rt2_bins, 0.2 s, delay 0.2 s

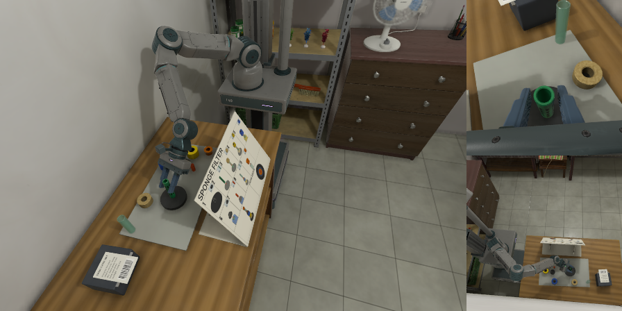R 746 -100 97, 70 -17 -69, -23 -97 1, 35. Base. Camera 1116 360 824, -60 -28 -75, -33 94 -9

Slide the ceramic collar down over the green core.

0 120 129 130 128 128 128 173 128 128 128
